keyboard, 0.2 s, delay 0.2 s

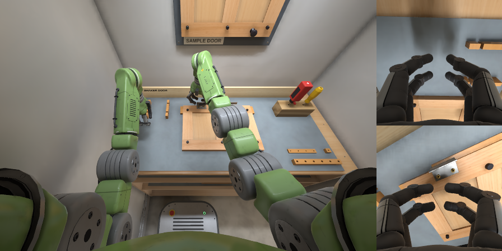R 59 598 559, 0 100 0, 93 0 -38, 17, tips 18 -16 131, 18 16 131, -18 16 131, -18 -15 130. L -219 586 429, 0 100 0, 0 0 100, 22, tips 19 19 146, 18 -19 147, -18 -20 147, -18 20 146. Base. Head 0 56. Camera 689, 0 83 56, 100 0 0

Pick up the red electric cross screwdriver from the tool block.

R> a1 z51 thumb 0 -31 14 index 0 29 14 middle 0 29 14 ring 0 -29 14
